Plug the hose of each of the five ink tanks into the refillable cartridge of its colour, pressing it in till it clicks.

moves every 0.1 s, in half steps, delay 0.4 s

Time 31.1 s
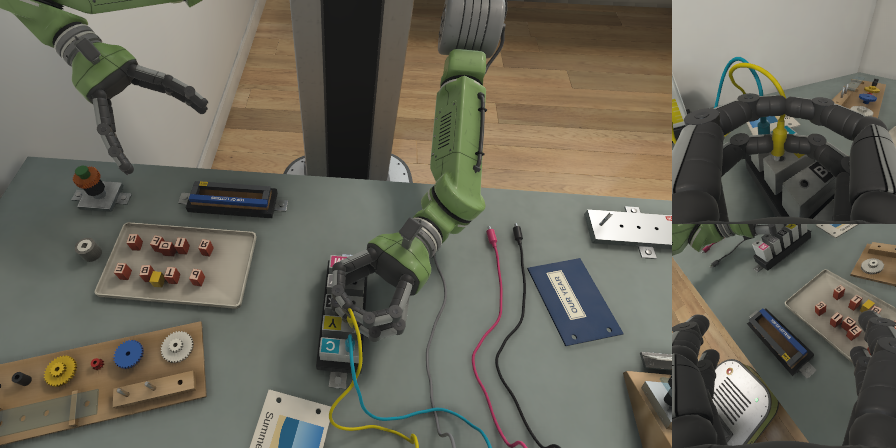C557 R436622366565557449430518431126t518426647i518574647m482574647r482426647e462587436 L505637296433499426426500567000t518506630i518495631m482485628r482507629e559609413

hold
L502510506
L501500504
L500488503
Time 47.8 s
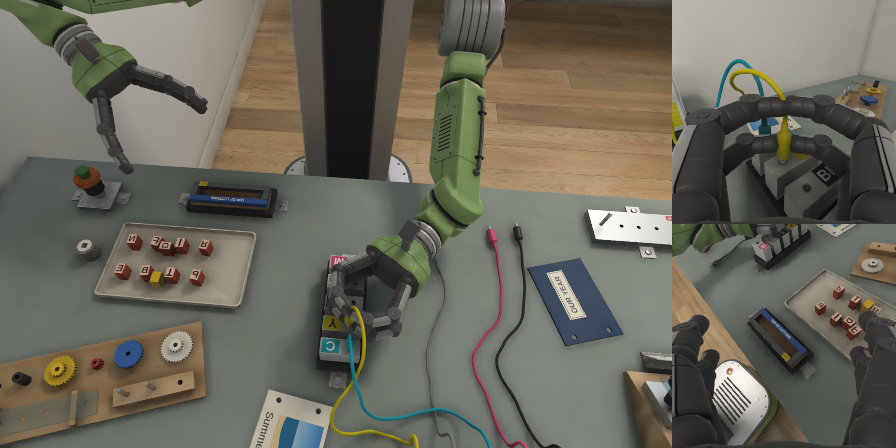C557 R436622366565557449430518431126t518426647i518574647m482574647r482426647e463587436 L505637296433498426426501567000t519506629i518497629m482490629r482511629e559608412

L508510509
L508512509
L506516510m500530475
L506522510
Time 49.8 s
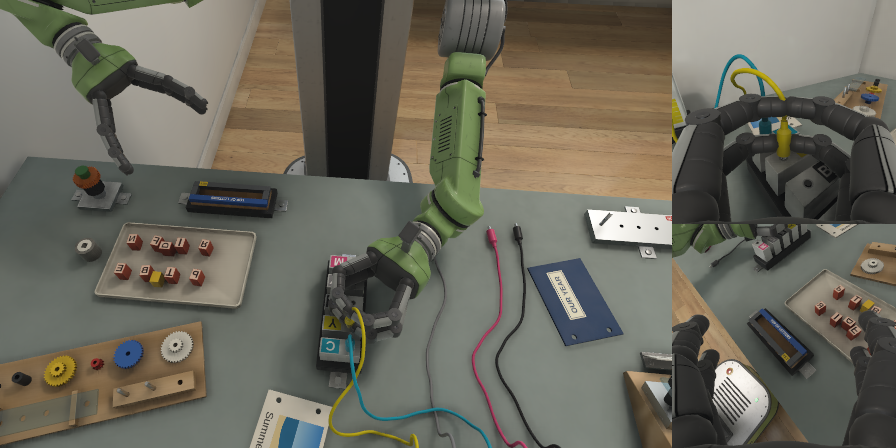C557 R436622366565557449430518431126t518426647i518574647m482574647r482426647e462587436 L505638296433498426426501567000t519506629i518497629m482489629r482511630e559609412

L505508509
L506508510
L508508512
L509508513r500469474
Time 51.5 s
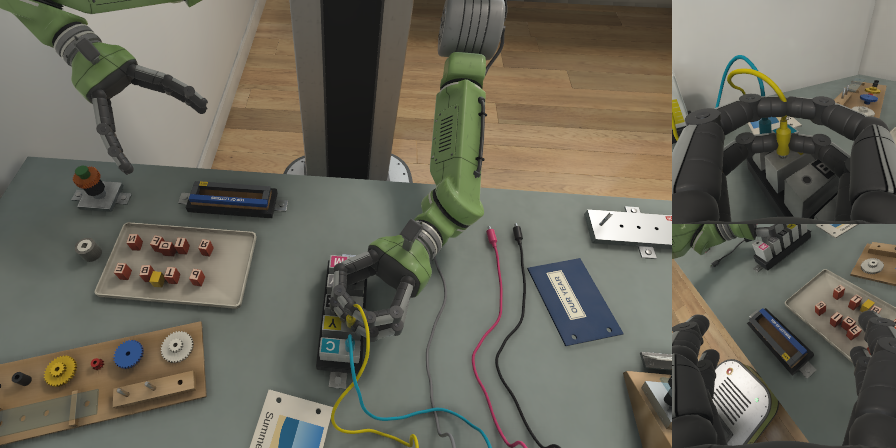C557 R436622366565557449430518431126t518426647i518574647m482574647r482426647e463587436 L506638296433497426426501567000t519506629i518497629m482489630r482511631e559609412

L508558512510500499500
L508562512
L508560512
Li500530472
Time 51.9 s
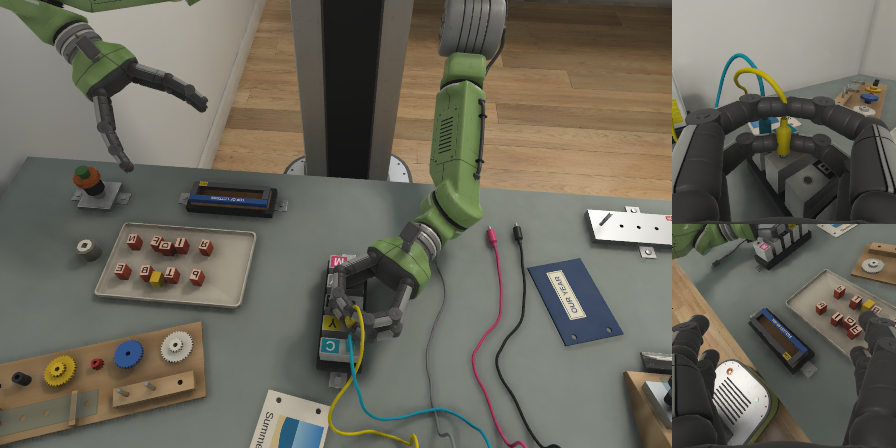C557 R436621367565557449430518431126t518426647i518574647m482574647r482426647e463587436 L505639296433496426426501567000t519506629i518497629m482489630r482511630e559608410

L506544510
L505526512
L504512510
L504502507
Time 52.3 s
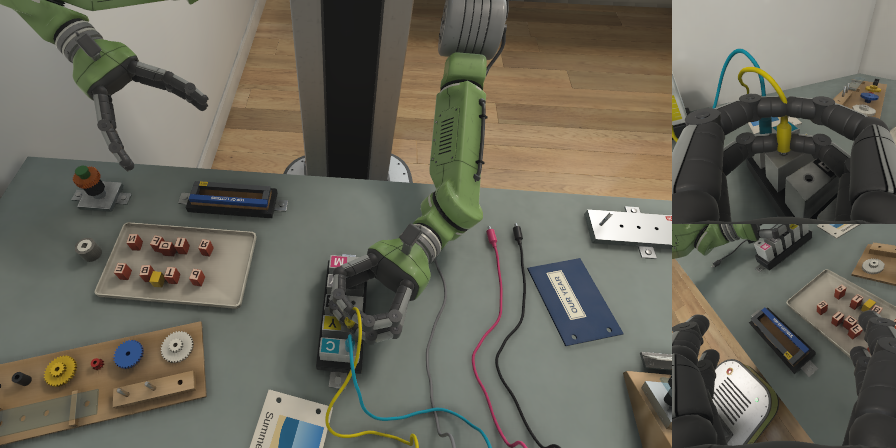C557 R436621367565557449430518431126t518426647i518574647m482574647r482426647e463587436 L505639296433498426426500567000t519506629i518497629m482489630r482511630e559608409

L504500507
hold
L502504509
L502506506
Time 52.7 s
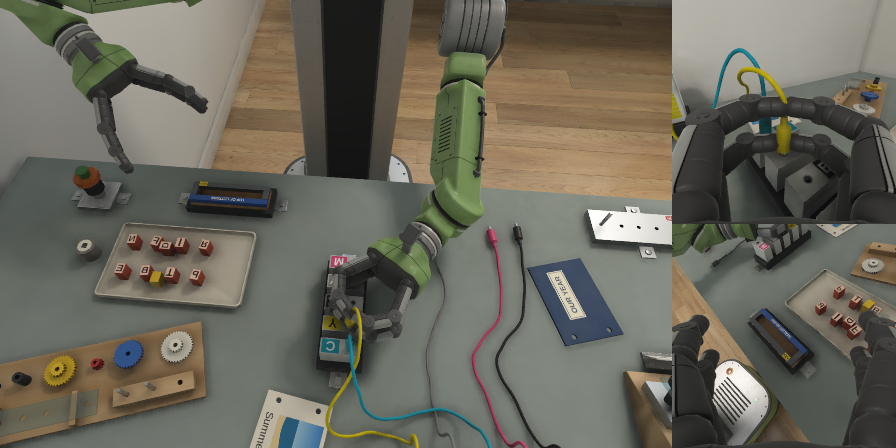C557 R436622366565557449430518431126t518426647i518574647m482574647r482426647e462587436 L505639296433500426426499567000t519506629i518497629m482489630r482511630e559609412

L502508506
Lm500531474
hold
hold
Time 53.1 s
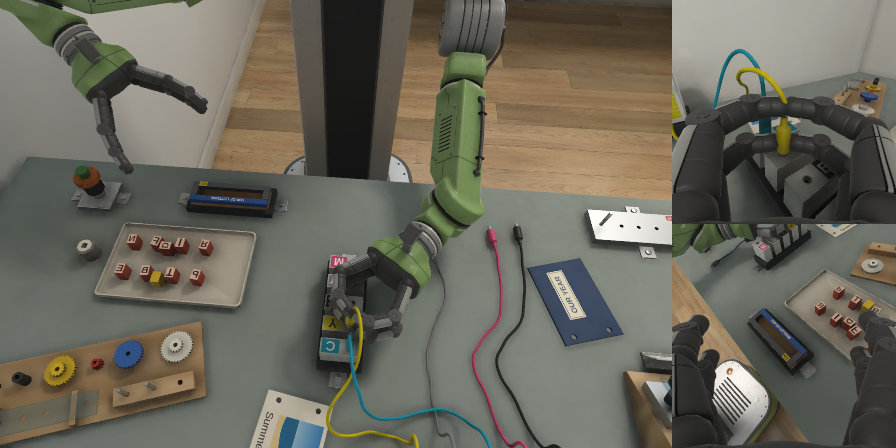C557 R436622366565557449430518431126t518426647i518574647m482574647r482426647e463587436 L505639296433499426426499567000t519506629i518497629m482489630r482511630e559609412

L502502506
L501496504
L501486504
L504478507
L511476512
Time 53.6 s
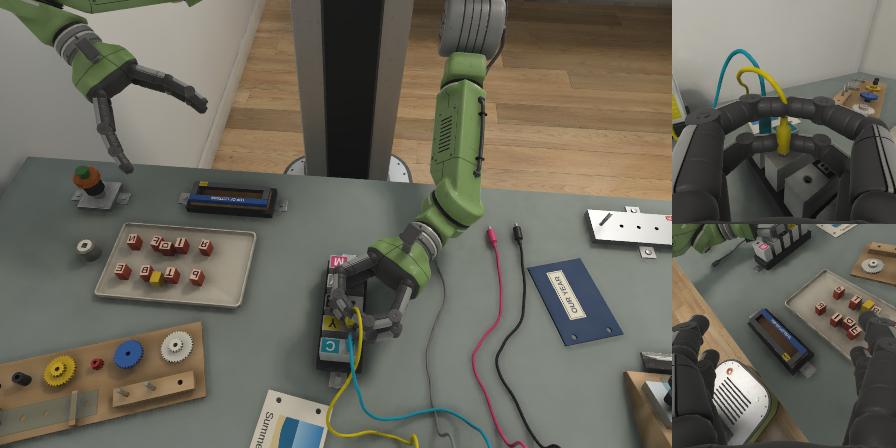C557 R436622366565557449430518431126t518426647i518574647m482574647r482426647e463587436 L505639296433500426426499567000t518506629i518497629m482489630r482511631e559609412

L519478518501502501500
L527482530508510501500
L534490542517516498500
L537498548529516493500
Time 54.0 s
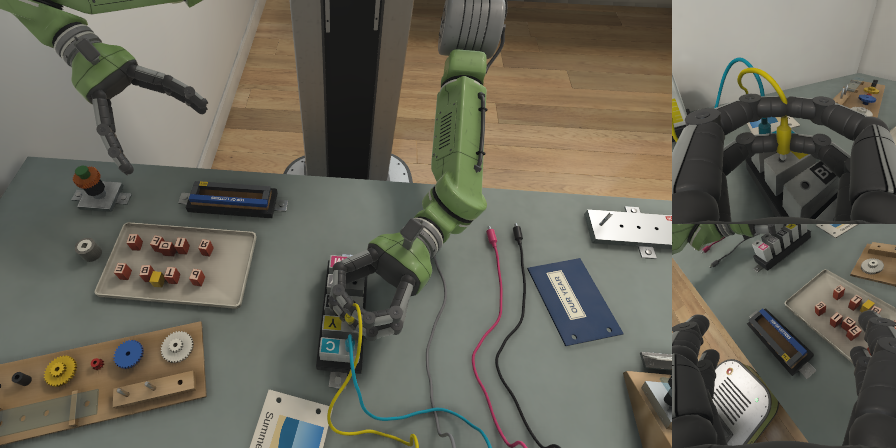C557 R436622366565557449430518431126t518426647i518574647m482574647r482426647e463587436 L506636297433500426426499567000t518506629i518497629m482489630r482511630e560609415

L535504549539514487500
L532506549544510483500
L530510546544504480500
L526514541544498477500
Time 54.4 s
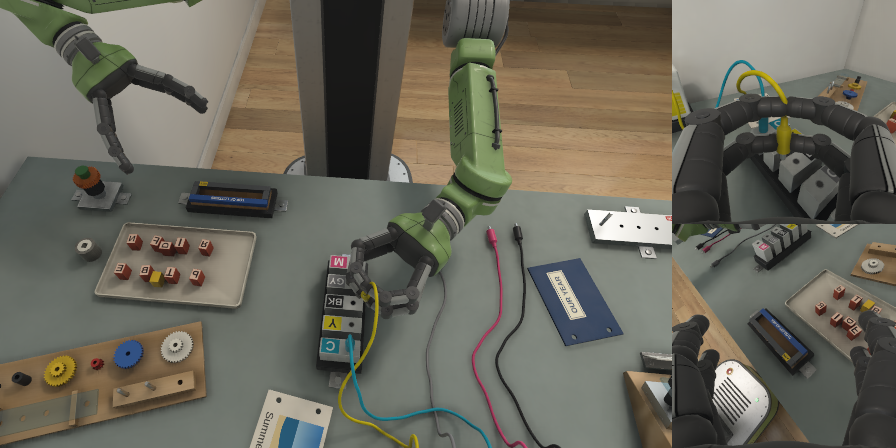C557 R436622366565557449430518431126t518426647i518574647m482574647r482426647e463587436 L512634305426511433432491573000t518506629i518497629m482489630r482511630e563608422

L522514537543494476500
L519514537540490475500
L518516535538486474500
L516518534537482472500
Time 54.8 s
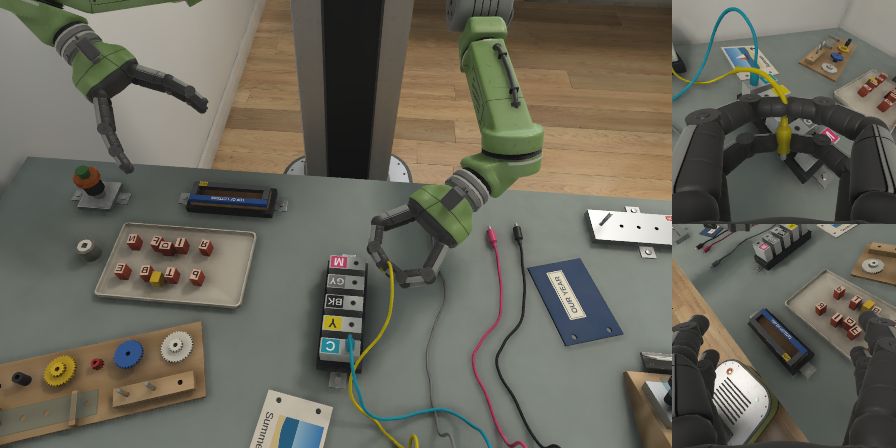C557 R436622366565557449430518431126t518426647i518574647m482574647r482426647e463587436 L519637315428541444432477570000t518506629i518497629m482489630r482511630e565604427

L515518532536480471500
L514520531533478471500
L512522529531478472500
L511526530530476471500
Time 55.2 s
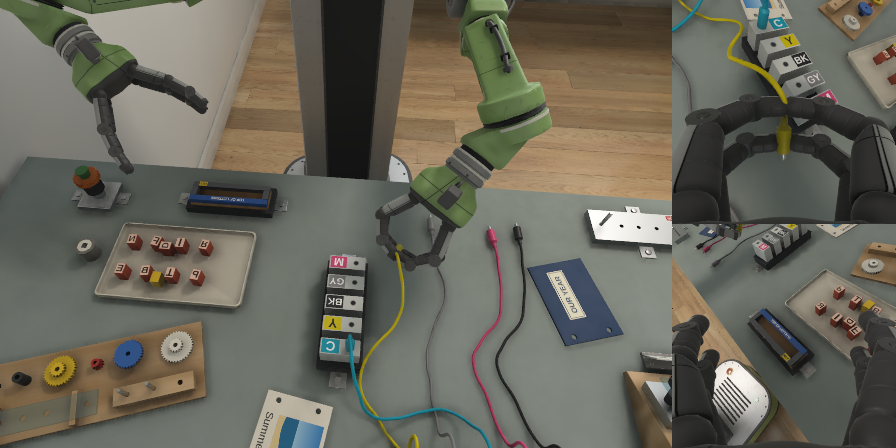C557 R436622366565557449430518431126t518426647i518574647m482574647r482426647e463587436 L524642323444569453421473555000t518506629i518497629m482489630r482511630e564600429

L511530530527476468500
L508532527526480469500
L507532523523482472500
L506532519520488477500
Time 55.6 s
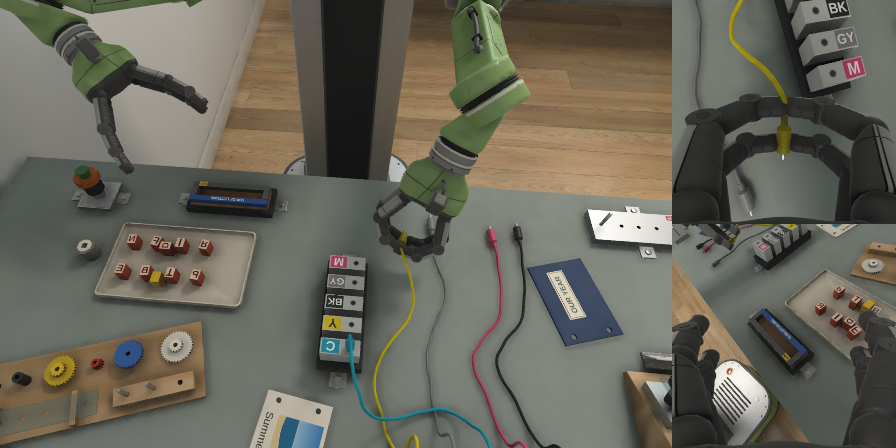C557 R436622366565557449430518431126t518426647i518574647m482574647r482426647e463587436 L527647329469588465408481534000t518506629i518497629m482489630r482511630e561596427

L503530516518494484500
L501520510512496489500
L500510506506498495500
L501504504
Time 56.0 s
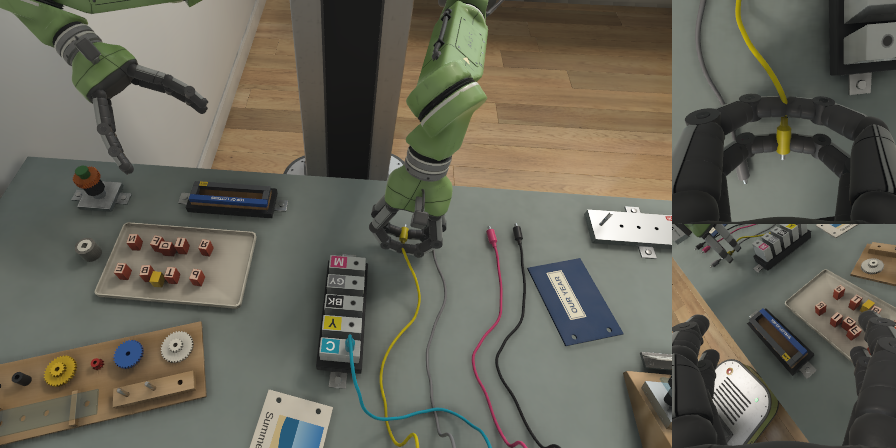C557 R436622366565557449430518431126t518426647i518574647m482574647r482426647e463587436 L529655334492597478402497520000t518506629i518497629m482489630r482511630e557593422

Le500488494
L501500501
hold
Li500530473m500530475r500470474
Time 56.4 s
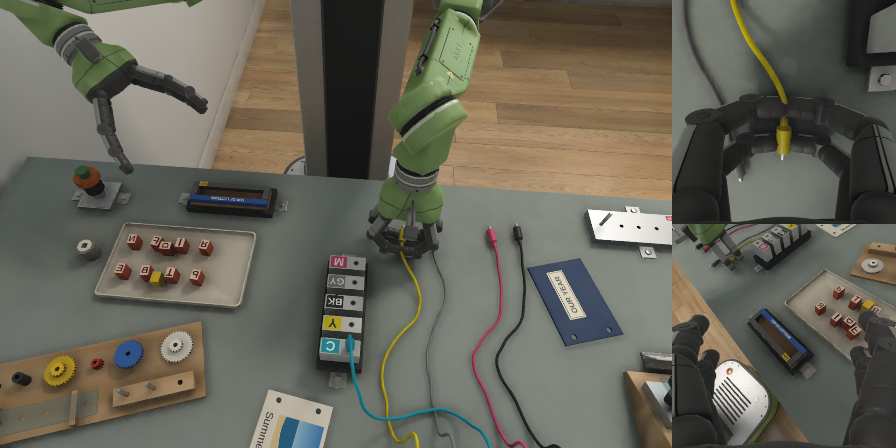C557 R436622366565557449430518431126t518426647i518574647m482574647r482426647e463587436 L529658336498599484402501518000t518506629i518497629m482489630r482511630e556593419

Lt500488490i500520483m500522484r500477483
L501500501t500503498i500499496m500504496r500495495
Lt500515503i500483501m500490501r500510500
L501500501t500517503i500479502m500488501r500512500
Lt500517503i500479502m500487501r500513501
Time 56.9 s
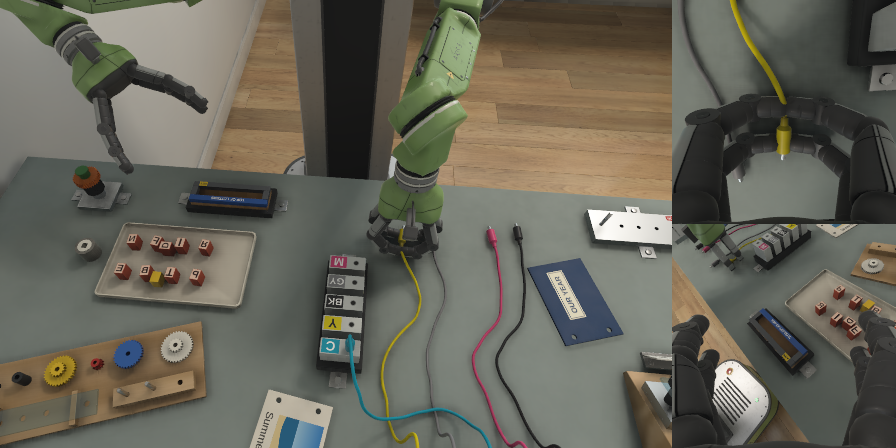C557 R436622366565557449430518431126t518426647i518574647m482574647r482426647e463587436 L529659336498599484402501518000t518506629i518497629m482489630r482511630e556592419

Lt500506500i500490501m500493501r500507501
Lt500500499i500498500m500498500r500502500
Li500502500m500501500r500499500
hold
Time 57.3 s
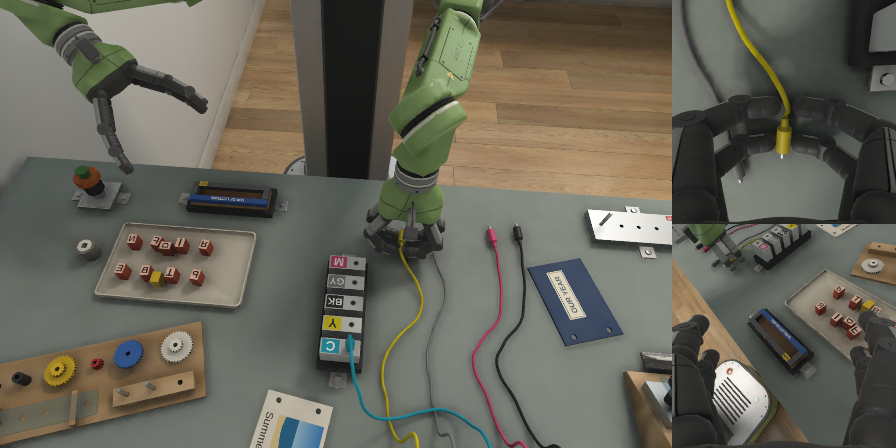C557 R436622366565557449430518431126t518426647i518574647m482574647r482426647e463587436 L530659336498599484402501518022t518521631i518482630m482481630r482519630e556592419

hold
hold
L499500501507512499500
L496500498516522497500
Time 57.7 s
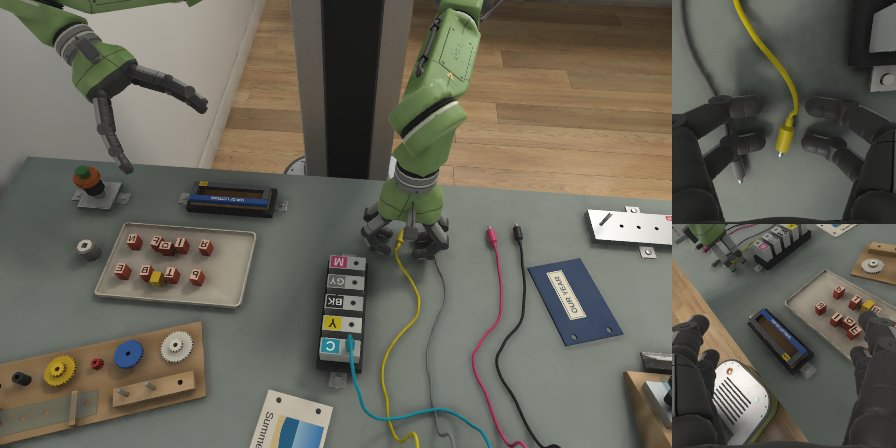C557 R436622366565557449430518431126t518426647i518574647m482574647r482426647e463587436 L530659336498599484402501518030t518523631i518477630m482477631r482523630e556592419

L495498497517526495500
L494500500516526494500
L496500501513520497500
L499498501509512498500
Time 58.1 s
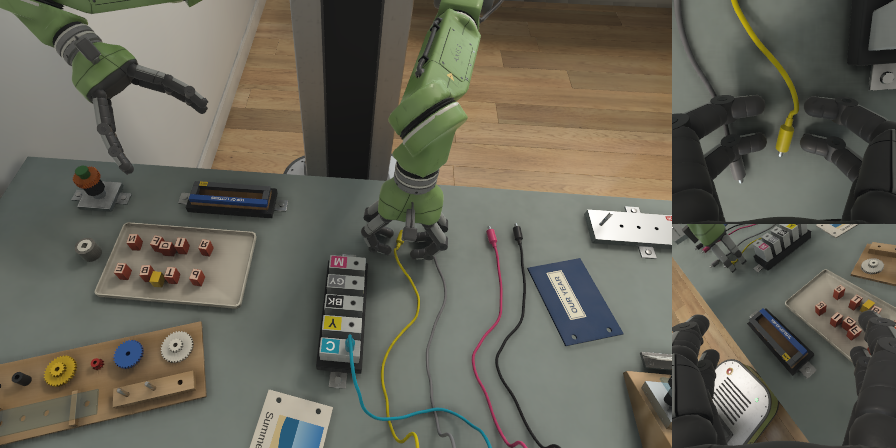C557 R436622366565557449430518431126t518426647i518574647m482574647r482426647e463587436 L529659336497599488403500524029t518523631i518477630m482477631r482523630e555591415

hold
L501498501500502500500
hold
hold
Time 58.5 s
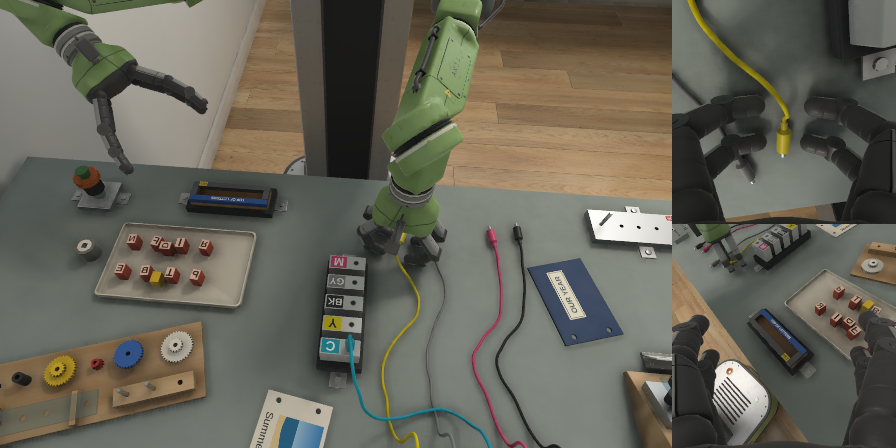C557 R436622366565557449430518431126t518426647i518574647m482574647r482426647e463587436 L528659335500600499408500540029t518523631i518477630m482477631r482523630e553588408

L501500501t500496500i500505500m500505500r500495500
L501502501500498500500
Lt500496500i500505500m500505500
L500502503t500497500i500505500m500505500r500495500
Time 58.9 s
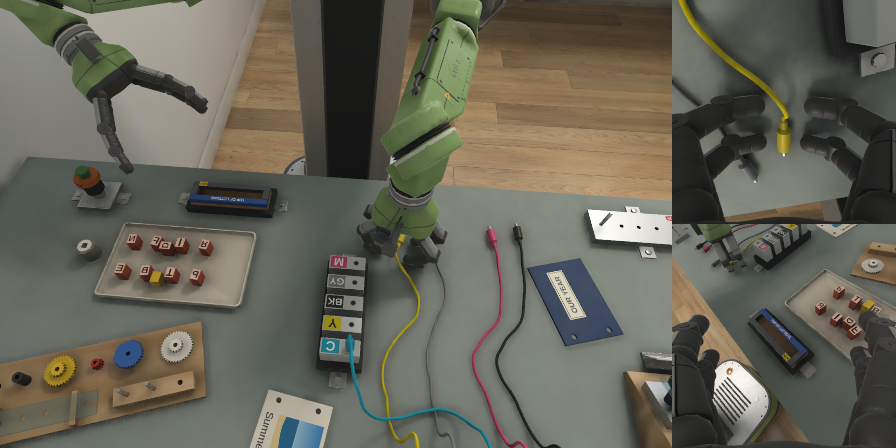C557 R436622366565557449430518431126t518426647i518574647m482574647r482426647e463587436 L528659335500600500409500541029t518523631i518477630m482477631r482523630e552588408

Lt500497500i500505500m500505500r500495500
L501502501t500497500i500505500m500505500r500495500
Lt500497500i500505500m500505500r500495500
Lt500496500i500505500m500505500r500495500
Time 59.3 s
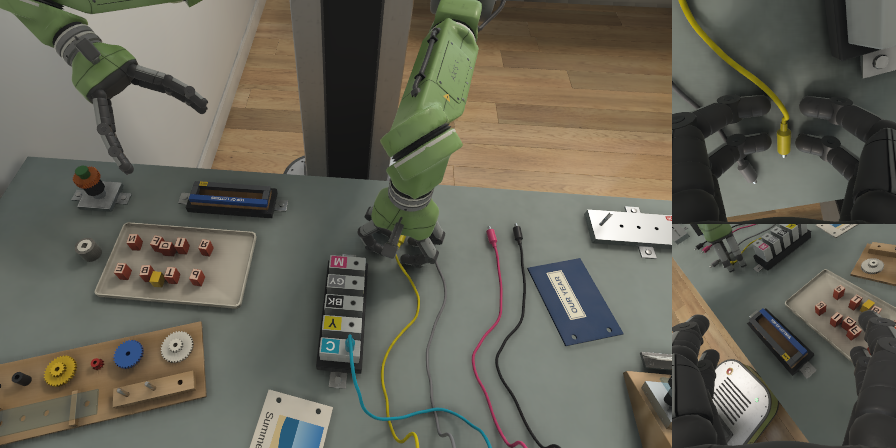C557 R436622366565557449430518431126t518426647i518574647m482574647r482426647e463587436 L528660335500600500409500540020t518518631i518483630m482483631r482518630e552588408

Lt500496500i500505500m500501500r500501500
Lt500496500i500505500m500500499r500501500
Lt500496500i500505500
Lt500496500i500505500
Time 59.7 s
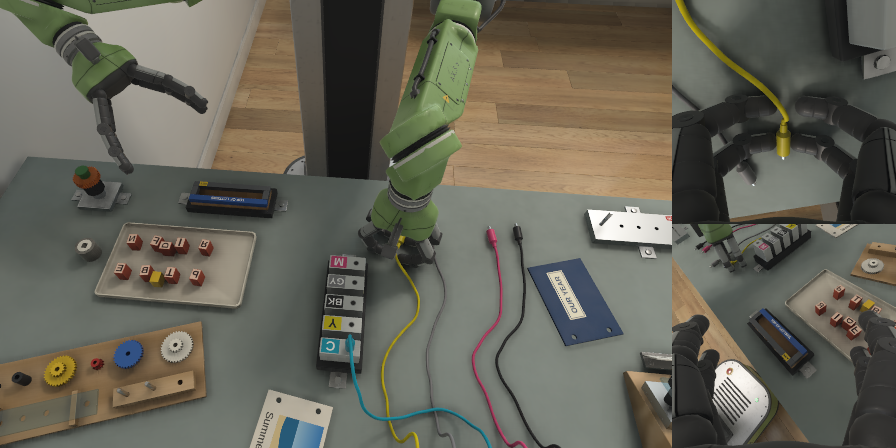C557 R436622366565557449430518431126t518426647i518574647m482574647r482426647e463587436 L528660335500600500409500540010t518515631i518488631m482487631r482513631e552588408

Lt500496500
Lt500496500
Lt500496500
Lt500497497i500507496m500506497r500493496
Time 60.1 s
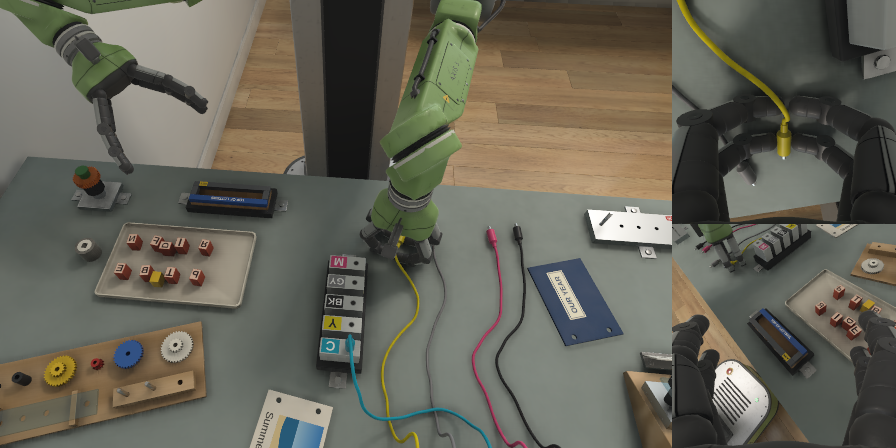C557 R436622366565557449430518431126t518426647i518574647m482574647r482426647e463587436 L528660335500600500409500540000t518510631i518494631m482487630r482514631e552588408

Lt500489490i500519485m500519488r500480487
L501500501499498501500t500481483i500530473m500529477r500470476
L501494501496498501500t500479483i500531471m500531475r500469475
L503488503493500504500i500530472m500530476
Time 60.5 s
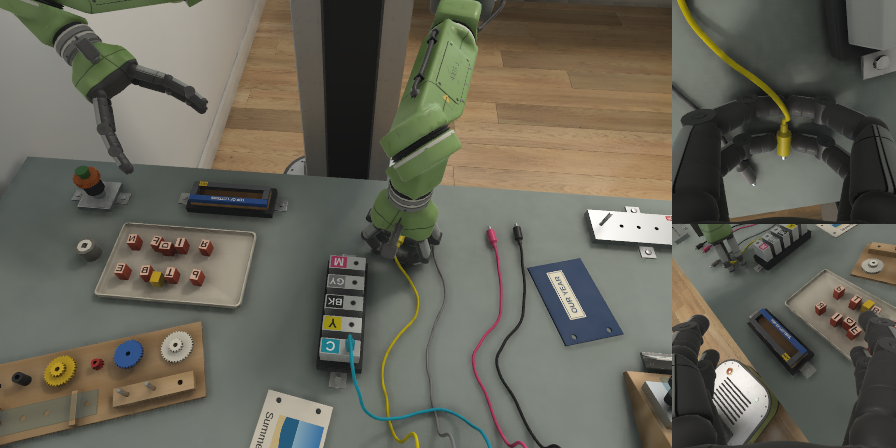C557 R436622366565557449430518431126t518426647i518574647m482574647r482426647e463587436 L528660335500600500409500540000t518507631i518495631m482487630r482514631e552588408

L503480503487502506500r500471477
L501470501481502512500r500470477
L499458499476506518500
L499470499484504515500
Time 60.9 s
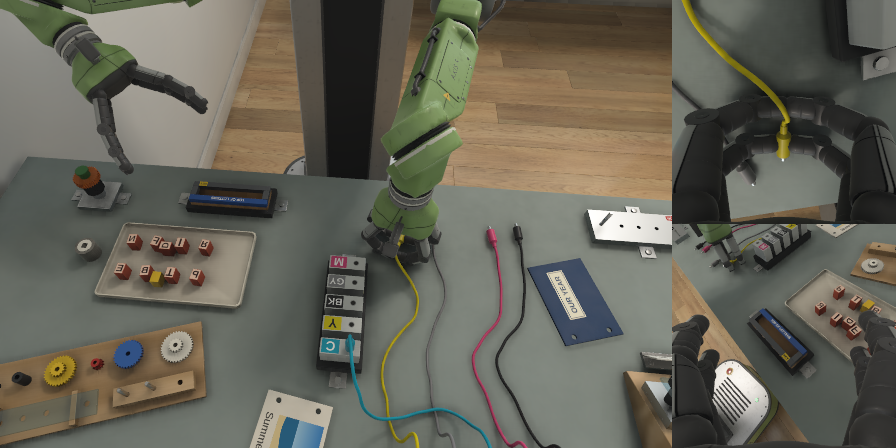C557 R436622366565557449430518431126t518426647i518574647m482574647r482426647e463587436 L528659335499600497408500540000t519506629i518497630m482489628r482511628e553589410

L500488500494502505500
hold
hold
hold
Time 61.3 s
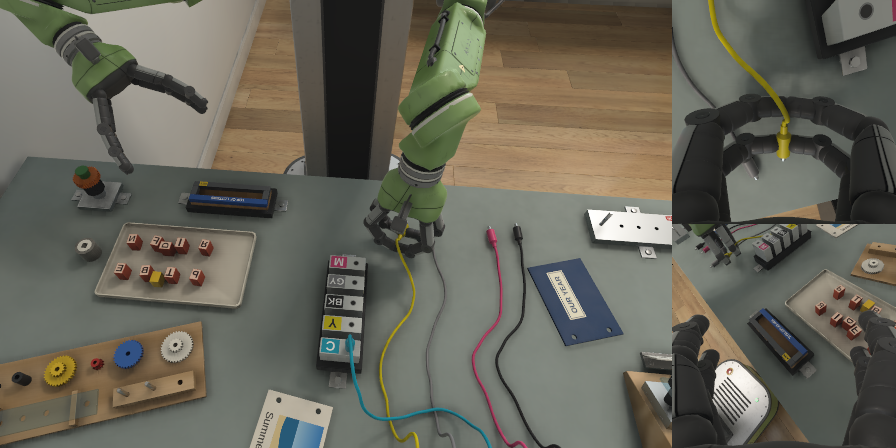C557 R436622366565557449430518431126t518426647i518574647m482574647r482426647e463587436 L527652335489598483410497542000t519506629i518497630m482489628r482511628e557591419

hold
hold
hold
hold
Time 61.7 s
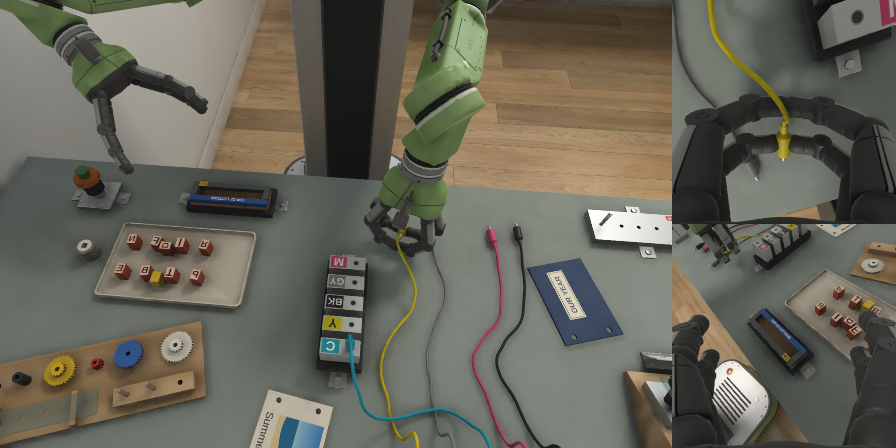C557 R436622366565557449430518431126t518426647i518574647m482574647r482426647e463587436 L527652334489598483410497543000t519506629i518497630m482489628r482511628e557591419

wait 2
L501488501494500502500
L500476500490502506500
L497468497485506513500
L496462493480510520500
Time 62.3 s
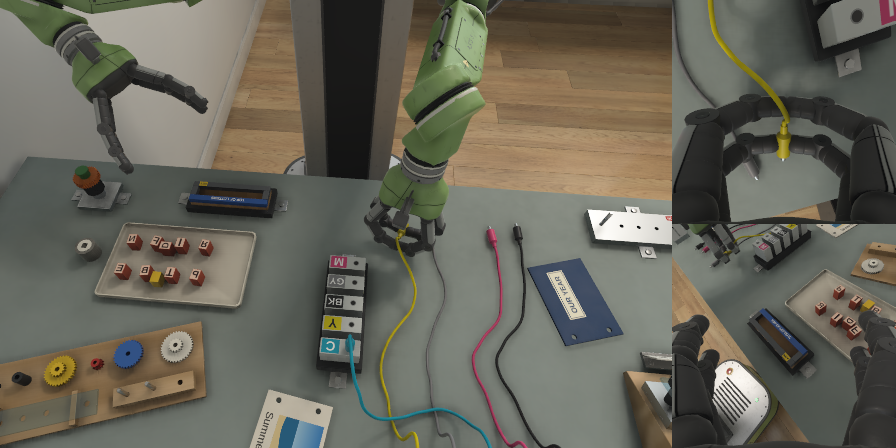C557 R436622366565557449430518431126t518426647i518574647m482574647r482426647e463587436 L527652335489598483410497543000t519506629i518497630m482489628r482511628e557591419

L494460484477516528500
L490458477474520534500
L489462472471522534500
L488468471470522535500
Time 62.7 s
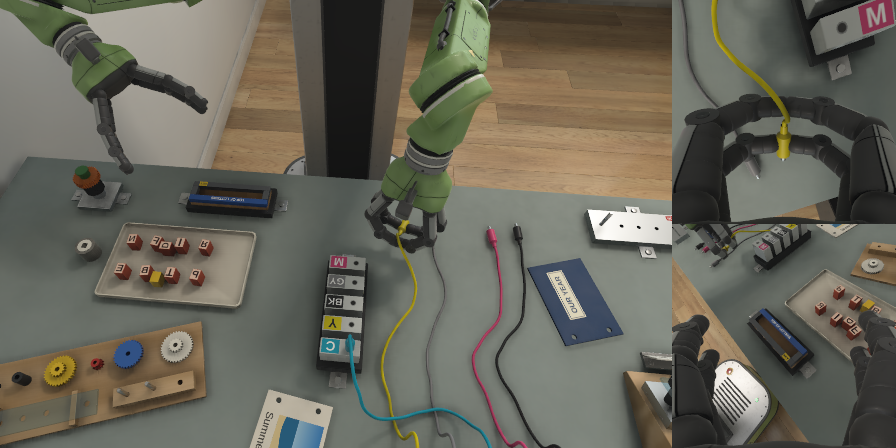C557 R436622366565557449430518431126t518426647i518574647m482574647r482426647e463587436 L527647333481595475411494546000t519506629i518497630m482489628r482511628e559592424

L486472469470520535500
L485474468467518535500
L482476468465516533500
L481478466463514533500
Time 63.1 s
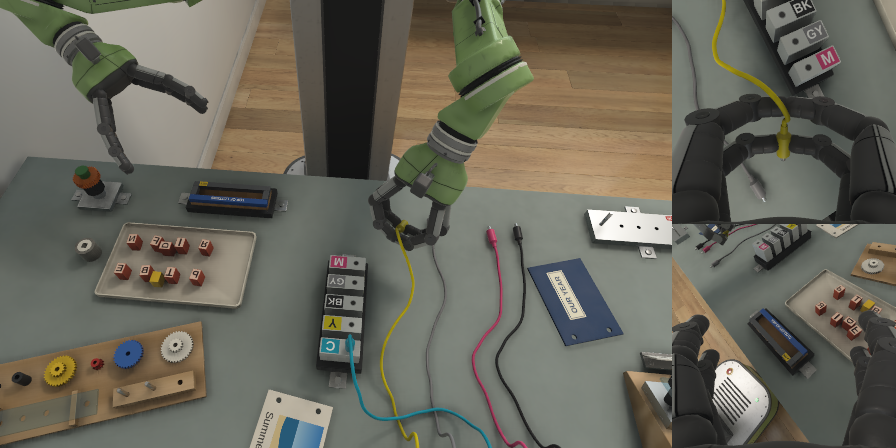C557 R436622366565557449430518431126t518426647i518574647m482574647r482426647e462587436 L523638328455581463422485561000t519506629i518497630m482489628r482511628e563595427

L481482463461510532500
L480484462461506532500
L477486459458500532500
L474488456460492530500
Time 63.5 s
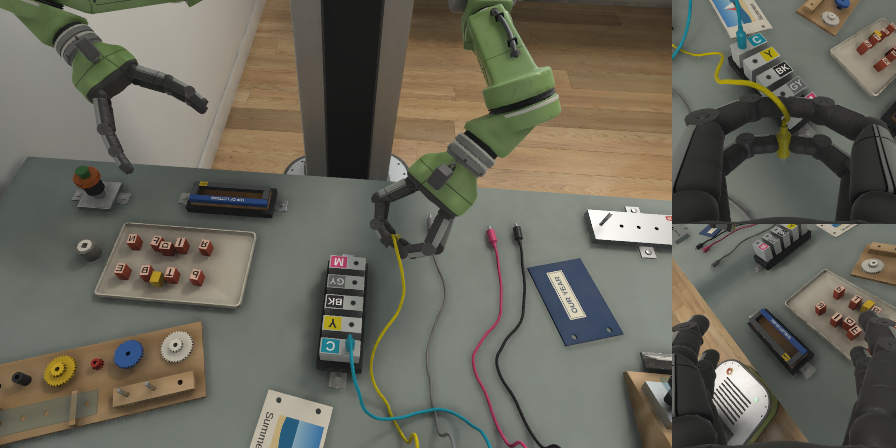C557 R436622366565557449430518431126t518426647i518574647m482574647r482426647e463587436 L519632320432556453435483574000t519506629i518497630m482489628r482511628e564599426

L470494451462484526500
L469500450465480521500
L470514454474476513500
L472526463484478506500
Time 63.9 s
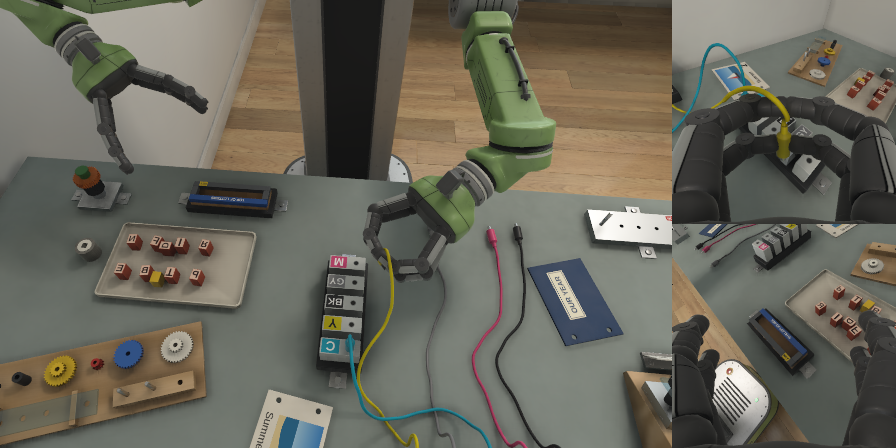C557 R436622366565557449430518431126t518426647i518574647m482574647r482426647e463587436 L514628310421523443440492580000t519506629i518497630m482489628r482511628e564604422

L481528479494486502500
L492524494500492500500
L499512501
L500504503501500499500
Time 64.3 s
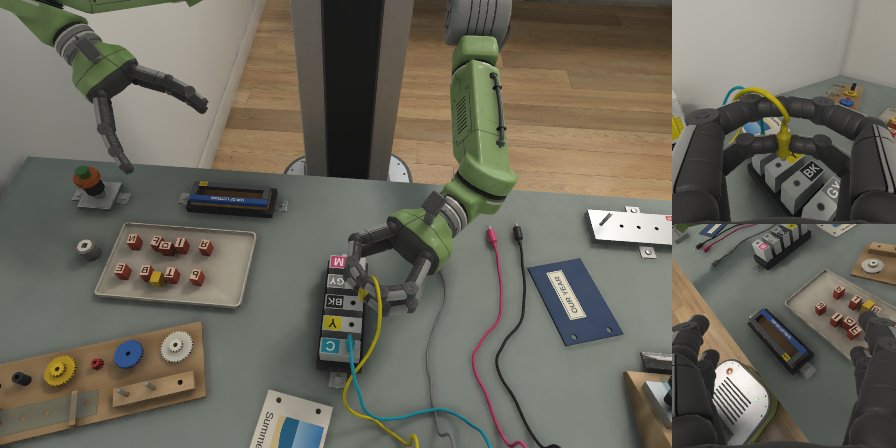C557 R436622366565557449430518431126t518426647i518574647m482574647r482426647e463587436 L508629299429499429429500571000t519506629i518497630m482489628r482511628e561608416

hold
L500498503
hold
L499502501
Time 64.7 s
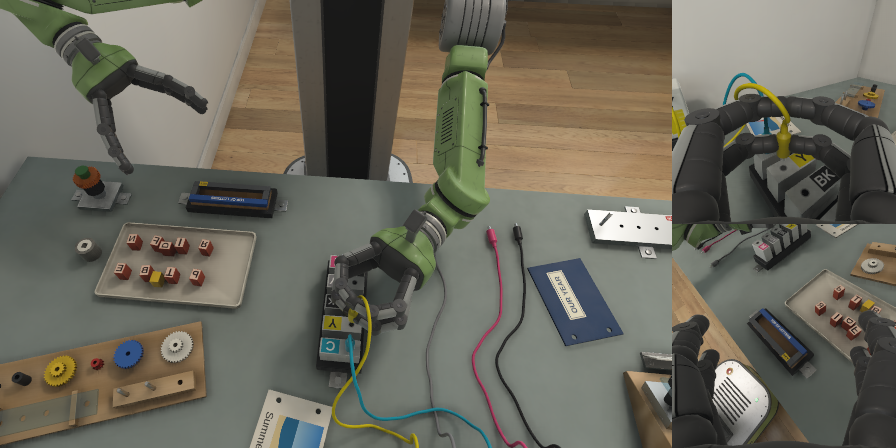C557 R436622366565557449430518431126t518426647i518574647m482574647r482426647e463587436 L506633297433498426426501567000t519506629i518497630m482489628r482511628e560608415

L499508501500500503500
L500512500
L500512500
L501510501
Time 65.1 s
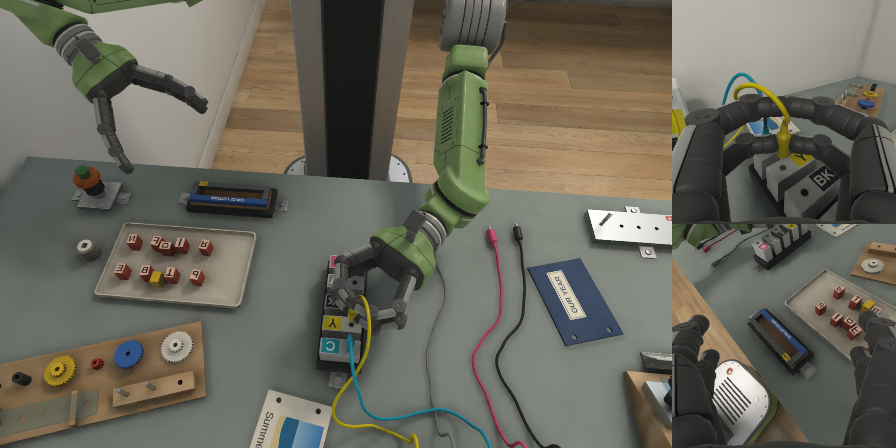C557 R436622366565557449430518431126t518426647i518574647m482574647r482426647e463587436 L506633297433499426426501567000t519506629i518497630m482489628r482511628e560608415

L500510503
L501514504
L501520504
L501528504
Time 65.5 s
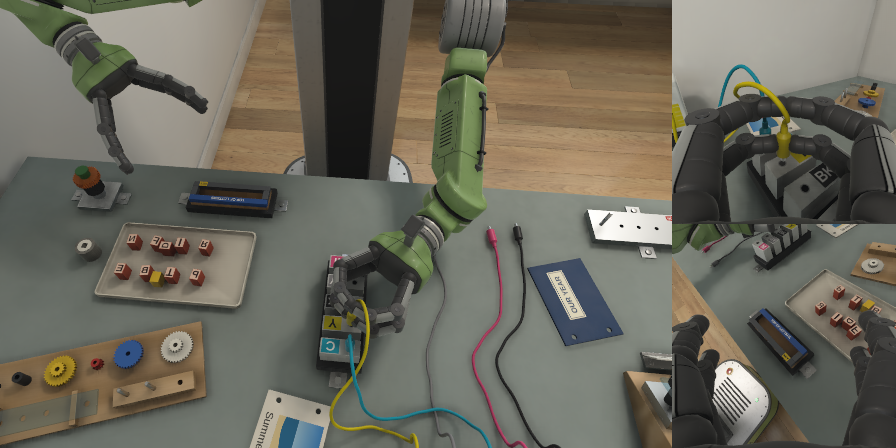C557 R436622366565557449430518431126t518426647i518574647m482574647r482426647e463587436 L506636296433498426426500567000t519506629i518497630m482489628r482511628e559608413

L500536506
L501544507
L502550509
L501546507t500480483
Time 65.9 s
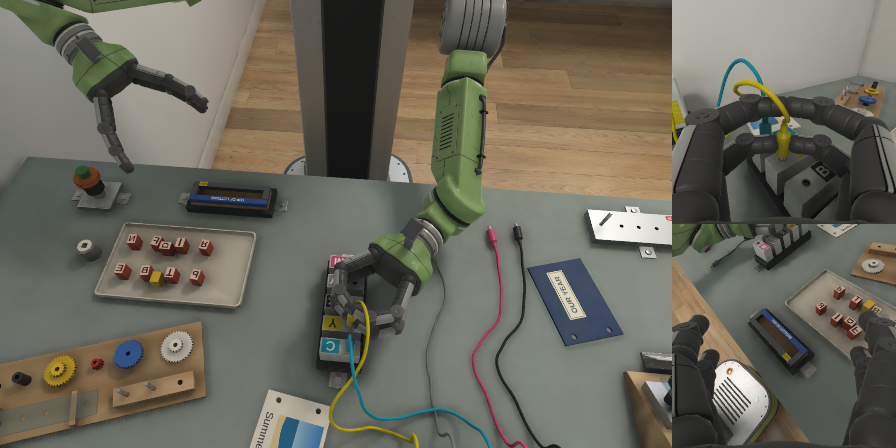C557 R436621366565557449430518431126t518426647i518574647m482574647r482426647e463587436 L506637296433497426426500567000t519506629i518497630m482489628r482511628e559608411

hold
L501532507
L500516506
L500504503
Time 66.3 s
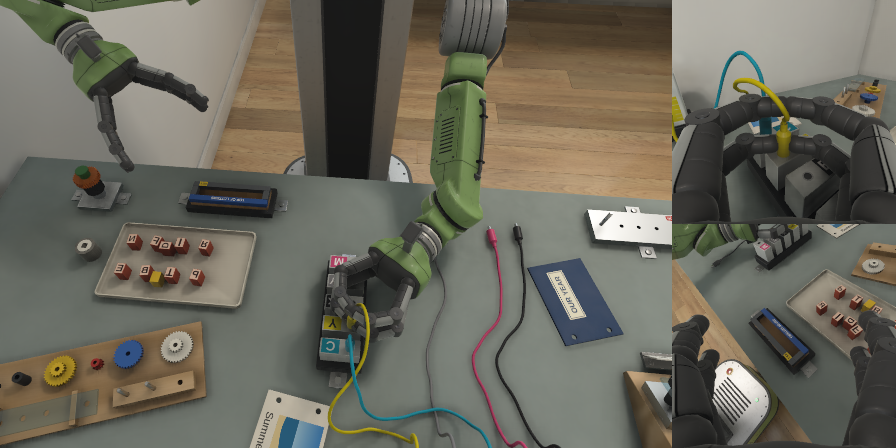C557 R437621367565557449430518431126t518426647i518574647m482574647r482426647e463587436 L506639296433496426426501567000t519506629i518497630m482489628r482511628e559607410

L500494503
L500492503
L500494503
L500496503
